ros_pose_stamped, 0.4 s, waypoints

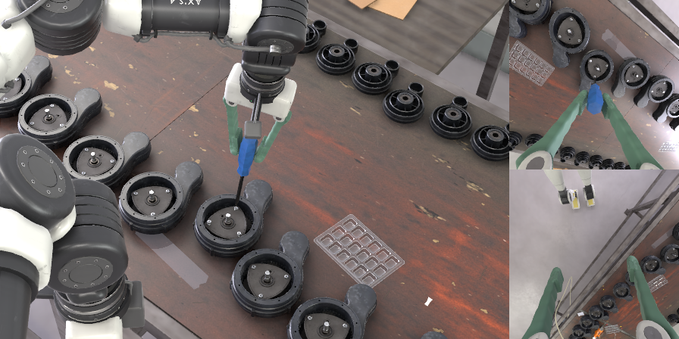R 424 86 405, 0 0 -100, 0 100 0, 124. L 635 565 206, -9 8 -99, -91 41 11, 23. Camera 503 -343 1241, 10 64 -77, 99 -12 3
right_pose: {position: {x: 0.4245, y: 0.0860, z: 0.4053}, orientation: {x: 0.001, y: 1.000, z: 0.001, w: 0.001}}
right_gripper: {position: 0.1240}
left_pose: {position: {x: 0.6346, y: 0.5655, z: 0.2061}, orientation: {x: 0.541, y: -0.839, z: -0.056, w: 0.016}}
left_gripper: {position: 0.0232}

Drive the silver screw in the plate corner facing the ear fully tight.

right_pose: {position: {x: 0.4245, y: 0.0859, z: 0.4053}, orientation: {x: 0.001, y: 1.000, z: 0.001, w: 0.001}}
left_pose: {position: {x: 0.6348, y: 0.5643, z: 0.2036}, orientation: {x: 0.540, y: -0.840, z: -0.056, w: 0.016}}
left_gripper: {position: 0.0000}
